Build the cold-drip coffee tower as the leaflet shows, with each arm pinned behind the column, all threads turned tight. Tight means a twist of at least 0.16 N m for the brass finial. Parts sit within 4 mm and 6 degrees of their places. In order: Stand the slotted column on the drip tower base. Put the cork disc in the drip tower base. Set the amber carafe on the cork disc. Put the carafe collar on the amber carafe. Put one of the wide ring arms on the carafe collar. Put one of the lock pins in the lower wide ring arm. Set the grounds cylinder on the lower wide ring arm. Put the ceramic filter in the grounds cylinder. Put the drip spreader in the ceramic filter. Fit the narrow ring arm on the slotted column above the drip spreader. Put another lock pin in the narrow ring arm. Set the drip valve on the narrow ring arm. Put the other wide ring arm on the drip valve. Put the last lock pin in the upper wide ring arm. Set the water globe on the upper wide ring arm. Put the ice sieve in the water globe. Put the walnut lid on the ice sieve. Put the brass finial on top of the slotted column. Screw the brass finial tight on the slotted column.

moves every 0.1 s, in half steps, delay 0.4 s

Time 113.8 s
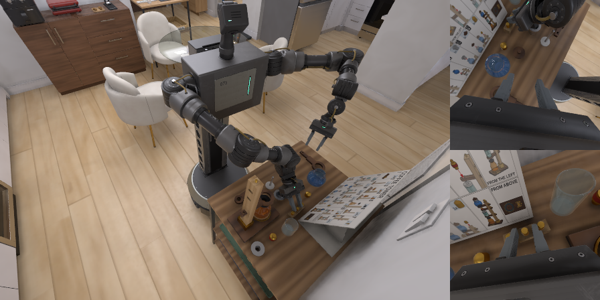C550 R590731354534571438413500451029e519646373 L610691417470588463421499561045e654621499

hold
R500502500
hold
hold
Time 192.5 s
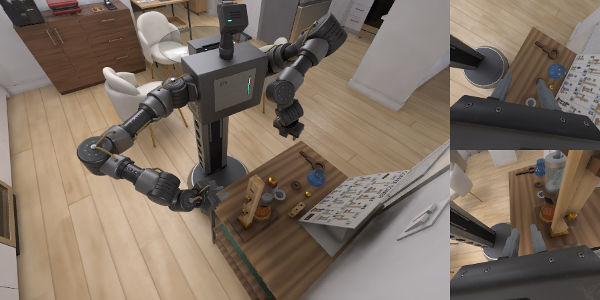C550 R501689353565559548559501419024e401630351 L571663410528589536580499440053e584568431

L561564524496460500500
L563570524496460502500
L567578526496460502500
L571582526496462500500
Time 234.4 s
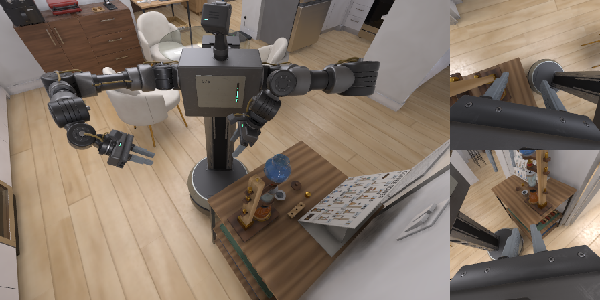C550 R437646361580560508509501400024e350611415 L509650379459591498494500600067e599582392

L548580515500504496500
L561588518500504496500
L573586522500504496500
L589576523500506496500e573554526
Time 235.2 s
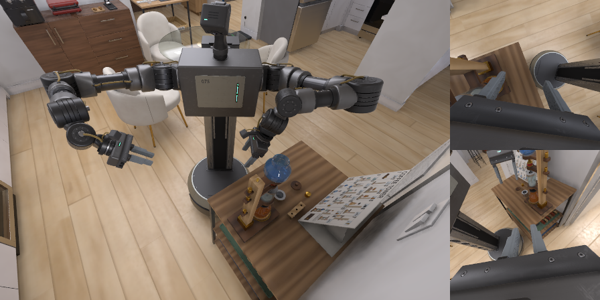C550 R436646361580560508509501400024e350611415 L522671383463593499497500600079e609595391

L584576483502504498500
L571590468502500498500
L559594460500498498500
L553596456498496496500
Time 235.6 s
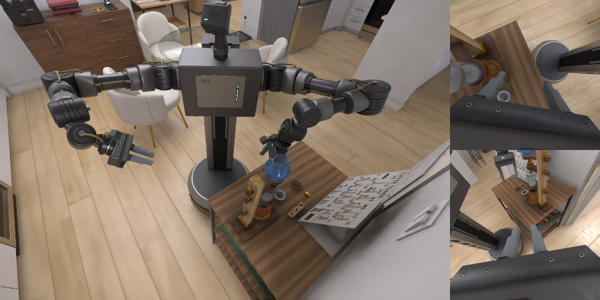C550 R437646361580560508509501400024e350611415 L543683387463593501503500600079e627606402

L551594456e500540498
L545586461500496496500e498538494
L539572465e496534494
L529556475e498530494
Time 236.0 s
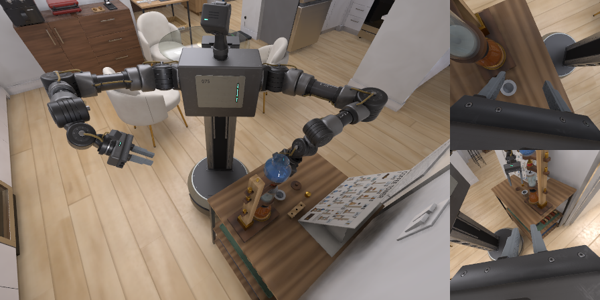C550 R437646361580560508509501400024e350611415 L558700382463593502504499600079e635618409

L521538481e498516498
L512522492
hold
hold
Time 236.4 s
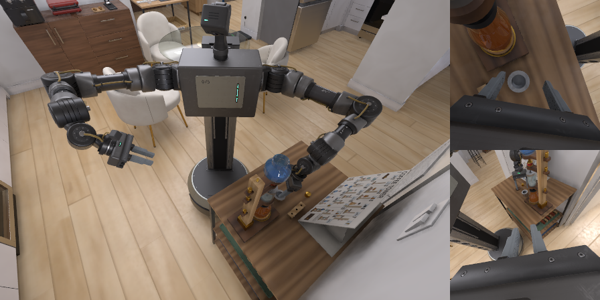C550 R437647361580560508509501400024e350611415 L567718374465594502502499600079e635627408

hold
hold
L500500500
hold
hold
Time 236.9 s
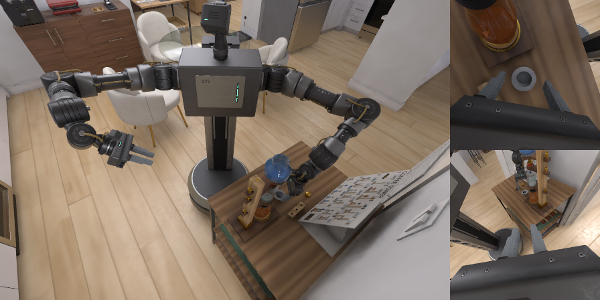C550 R437646361580560508509501400024e350611415 L570723371466594501502500600079e635629408

L500518500498498500500
L500536500
L500542500
L500532498
L500522500500500498500
L500510500500500498474
L500504502
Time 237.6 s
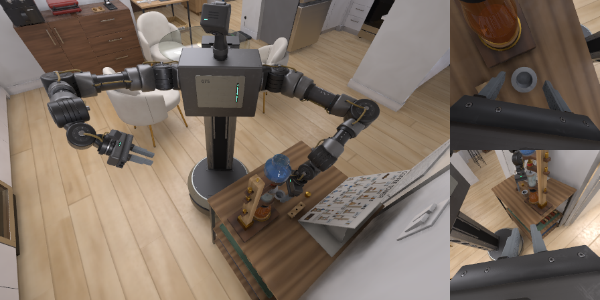C550 R437646361580560508509501400024e350611415 L570725371466594500501500600079e635631408

L500502500
L500502500
hold
hold
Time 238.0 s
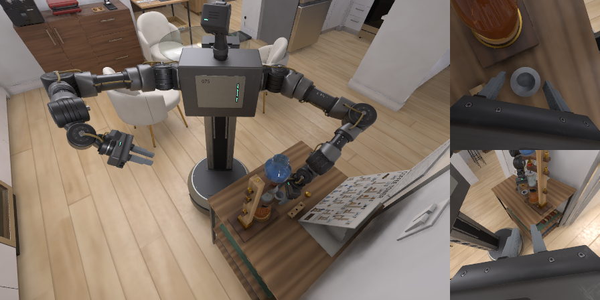C550 R437646361580560508509501400024e350611415 L570731371466594500501500600077e633634406

L498478502500500500493
L496452504500500500504
L488424512
L481410523
L473396529e510442512
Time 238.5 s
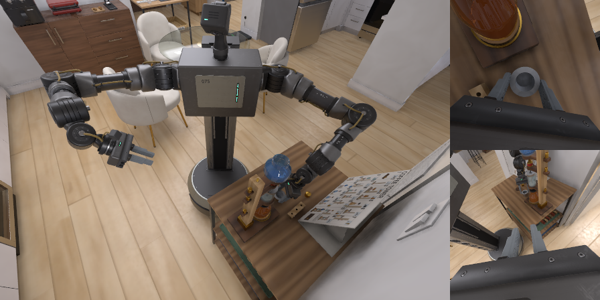C550 R437646361580560508509501400024e350611415 L570731371466594500501500600058e633634406

L471390531500500502500e506440514
L469386531e506438514
L469390531e500442510
L469388531e496438508
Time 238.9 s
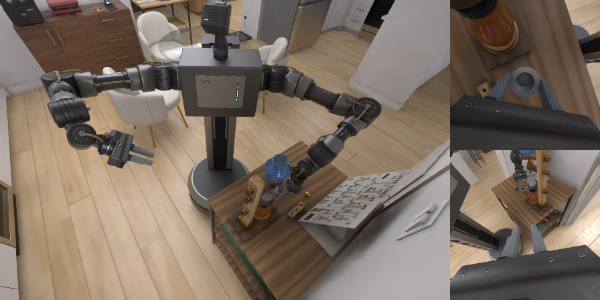C550 R437646361580560508509501400024e350611415 L568718374466594500501501600058e636628409

L469388531502500500500e496434510
L469386531
L469386531
L469384525502498500500
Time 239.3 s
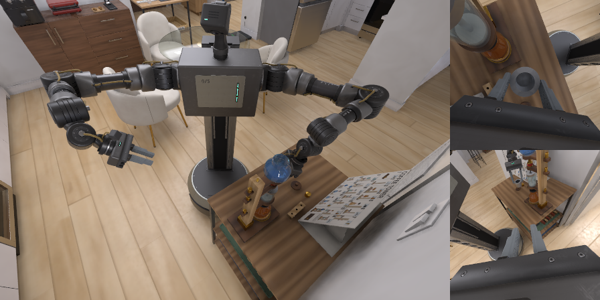C550 R437646361580560508509501400024e350610415 L562696380466594499501501600058e637615411

L468384517502496502500
L468382505500496502500e476430513
L468384493500494502500e472430509
L467386479500492502500e464432503
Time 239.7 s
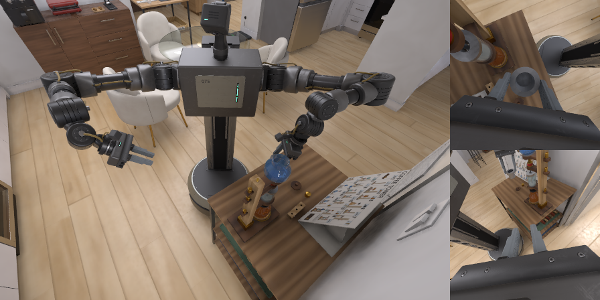C550 R437646361580560508509501400024e350611415 L557676385466594499500501600058e635602414

L467390467500488502500e458436497
L469392455500488502500e452438495
L470394449500486502500e446430500
L476402439500484500500e440424508
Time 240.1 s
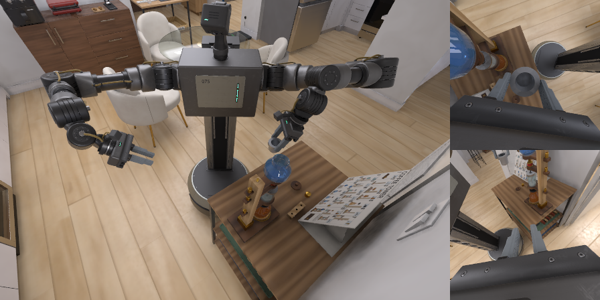C550 R437646361580560508509501400024e350611415 L550650387465594498497501600058e631589416

L484412428498480500500e436424514
L501446414498476502500e450452504
L521482405498474502500
L531512413500476502500
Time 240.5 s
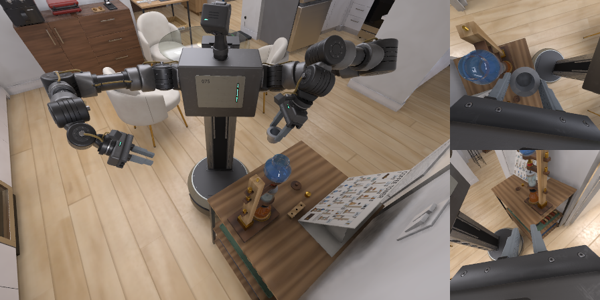C550 R437646361580560508509501400024e350611415 L544628379464593496489500599058e622576416

L528528433498480500500
L517534461498488500500
L506534484
L500522498
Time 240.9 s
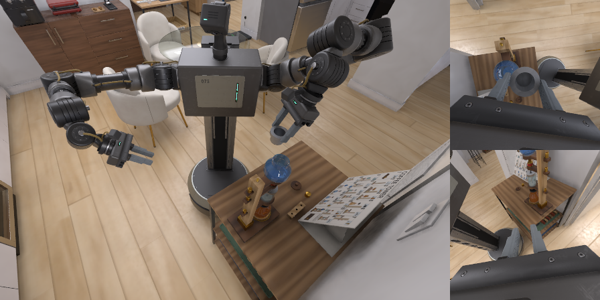C550 R436646361580560508509500400024e350611415 L543616363465593490473500596058e611565416

hold
L502500500500498500500
hold
hold
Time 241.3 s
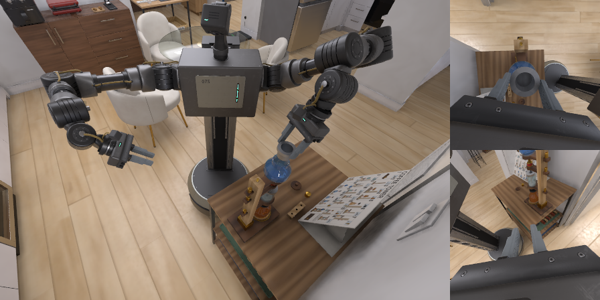C550 R437646361580560508509501400024e350611415 L547622353465593487465500594058e611568412

hold
hold
L498502500
L498506500
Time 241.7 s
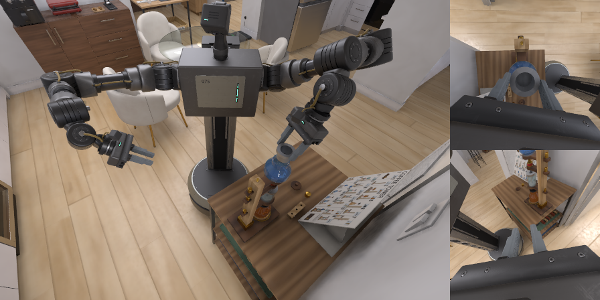C550 R437646361580560508509501400024e350611415 L547623353465593486464500593058e612569411

L496510498
L496510498
L498512500498502498500
L498512500
L500512500500500500500
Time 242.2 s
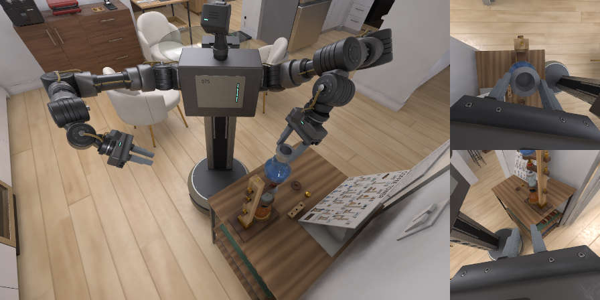C550 R437646361580560508509501400024e350611415 L547624353466593486464500593058e612569411

L500510500
L500510500
L500510500
L500512500
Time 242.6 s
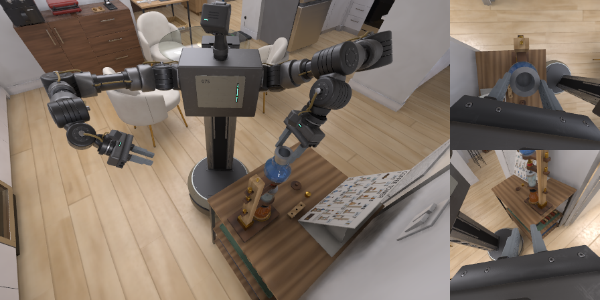C550 R437646361580560508509501400024e350611415 L546626353466593486465501594058e612570410

L500512500
L500512500
L500510500
L500512502
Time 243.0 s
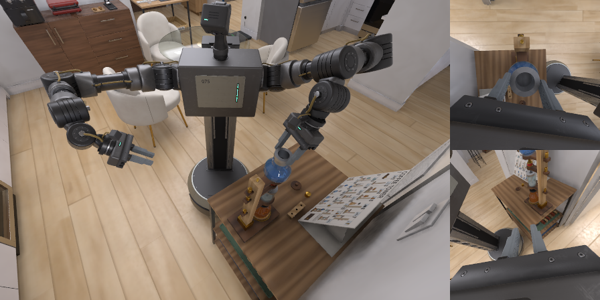C550 R437646361580560508509501400024e350611415 L547629353466593486464501593058e612572410

L500510502
L500510500
L498510500
L498510500
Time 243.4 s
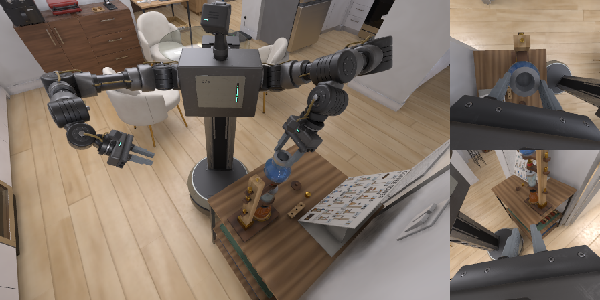C550 R437646361580560508509501400024e350611415 L546631353466593486464501593058e613573409

hold
hold
L502500500500500500512
hold
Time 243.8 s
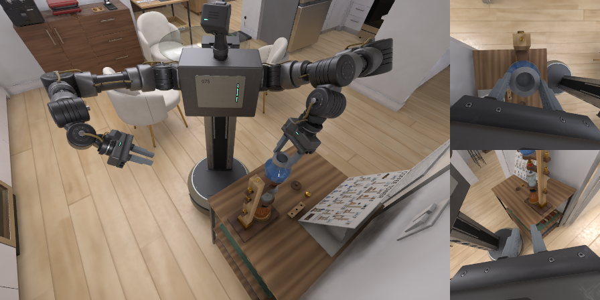C550 R437646361580560508509501400024e350611415 L546633353466593486464501593058e614574408

hold
hold
hold
hold
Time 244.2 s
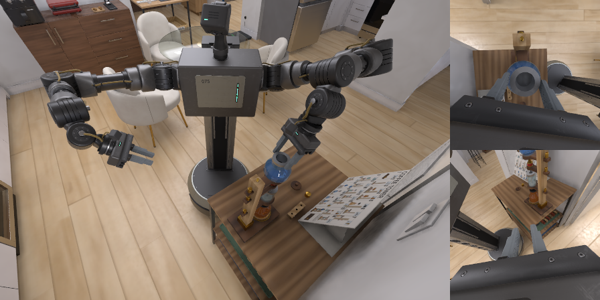C550 R437646361580560508509501400024e350611415 L546633353466593486464501593069e614575408

L508480504
L520460509500500500466
L541448523502500498500e509470538
L559458534502502494500e516464552
L569500534502502494500e531486549
L569552530502502496500e547520535
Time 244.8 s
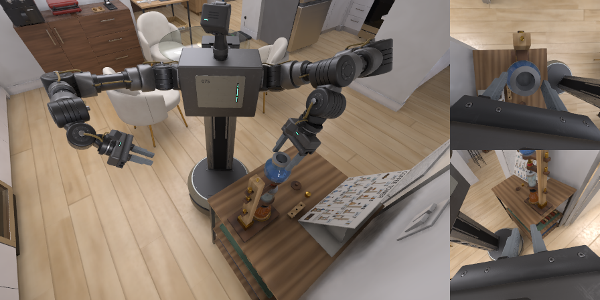C550 R437646361580560508509501400024e350611415 L546633353466593486464501593070e614574409

L563590522e557552516
L554600514502502500500e558566506
L550602514
L547602517500502500500
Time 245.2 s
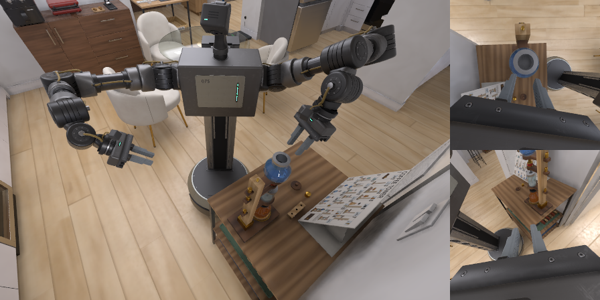C550 R437646361580560508509501400024e350610415 L557625358468594487465501594036e618569418

L545602521500502500500
L545602523500504500500
L545602523
L543604525500502500500e537558523
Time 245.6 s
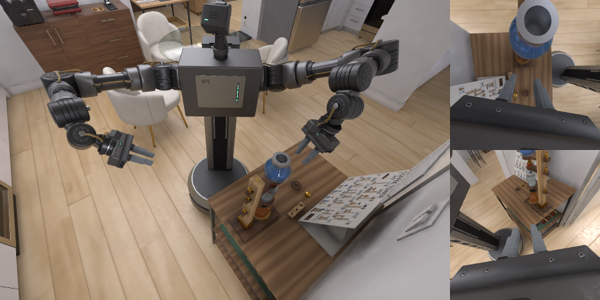C550 R437646361580560508509501400024e350610415 L567642362469594488466500594036e629581420

L541602529500502500500e535562523
L537600533500504500500e533568523
L535602537e533574527
L535602537500504500500e529570529
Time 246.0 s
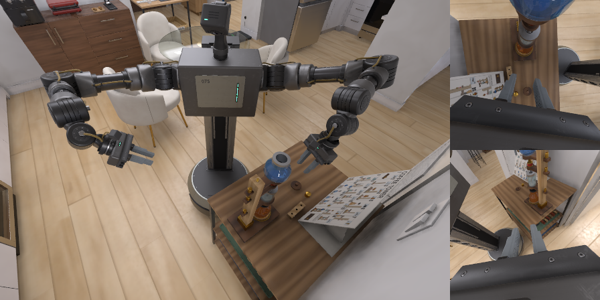C550 R437646361580560508509501400024e350611415 L578665366468594489468500595036e638595423

L533602539e525560531
L531600541500504500500e519558529
L529600545e521556533
L529596543500502500500e517550532
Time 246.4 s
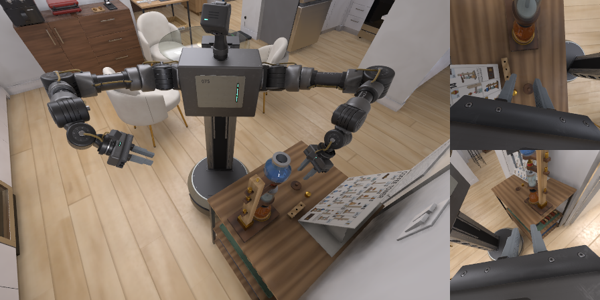C550 R437646361580560508509501400024e350611415 L584684372468594490470500595036e645608428

L525588537498502500500e511540526
Re500502500 L523576531500504500500e509538522
L517556524
L513540518
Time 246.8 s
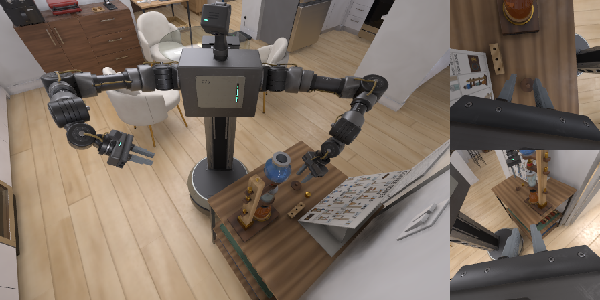C550 R437646361580560508509501400024e350611415 L591705380467594491472500596036e649621434

L506520510
hold
L500500500
hold
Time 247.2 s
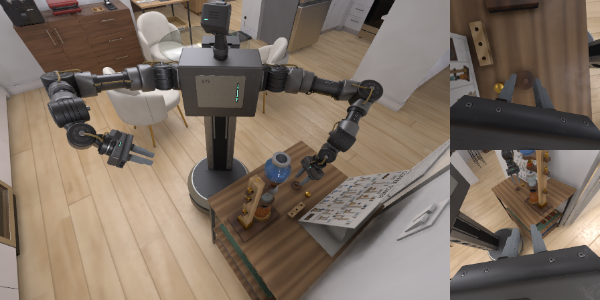C550 R437646361580560508509501400024e350611415 L596723388467594492475500597036e651628438

hold
hold
hold
L500518500
L500536500498500502500
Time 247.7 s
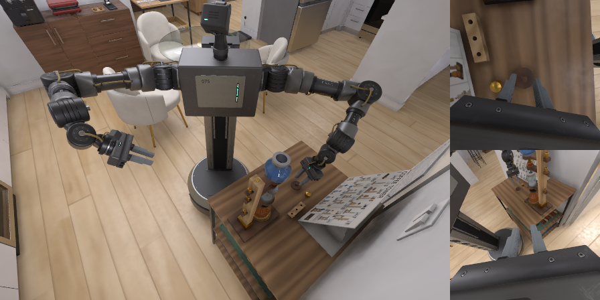C550 R437646361580560508509501400024e350610415 L597726389467594492474500597036e651629439

L500542502
L500532502
L500520500
L500510498500500500474
L500506500
